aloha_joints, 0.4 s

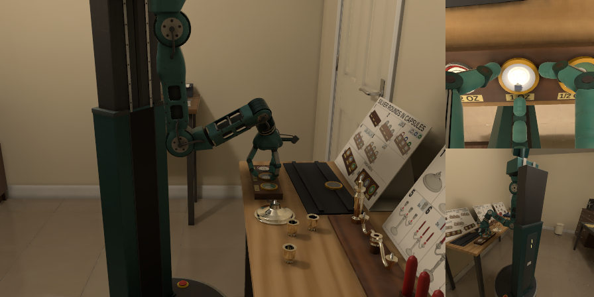R joints -40 -4 121 31 -91 134, 276 239 44, 0 0 -100, 6 -100 0, 56, tips 0 -36 153, 32 18 152, -31 18 152. Torso joints 672. Base. Camera 968 -994 602, -55 77 -32, 81 58 0
[-0.697, -0.064, 2.119, 0.546, -1.588, 2.347, 0.38, 0.000, -0.036, 0.153, 0.032, 0.018, 0.152, -0.031, 0.018, 0.152, 0.672, 0.000, 0.000, 0.000]

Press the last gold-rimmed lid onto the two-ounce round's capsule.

[-0.697, -0.051, 2.152, 0.547, -1.627, 2.371, 0.38, 0.000, -0.037, 0.153, 0.032, 0.019, 0.153, -0.032, 0.019, 0.153, 0.672, 0.000, 0.000, 0.000]
